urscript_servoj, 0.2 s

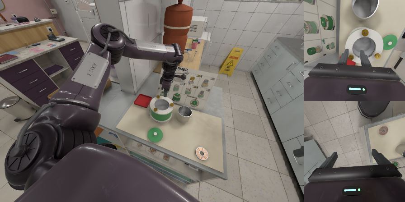R joints 147 55 -141 103 -84 29 126, 458 -353 336, 0 0 -100, 0 100 0, 110. L joints 111 28 -129 71 -67 27 -122, 599 244 203, 0 -1 -100, -97 -26 0, 36. Torso joints 840. Base. Head 34 48. Camera 122 43 689, 55 37 -74, 55 -83 0
servoj([2.5736, 0.9522, -2.4544, 1.7925, -1.4673, 0.4981, 2.1907]) # right
rq_move(0) # right
servoj([1.9382, 0.4823, -2.2565, 1.2425, -1.1755, 0.4653, -2.1339]) # left
rq_move(173) # left
set_torso([0.840])
set_base([0.000, 0.000, 0.0000])
set_head([0.5856, 0.8370])

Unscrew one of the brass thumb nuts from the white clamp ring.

servoj([2.5719, 0.9536, -2.4554, 1.7935, -1.4653, 0.4956, 2.1916]) # right
servoj([1.9234, 0.5483, -2.2824, 1.2313, -1.1691, 0.4487, -2.4458]) # left
set_torso([0.842])
set_base([0.000, 0.000, 0.0001])
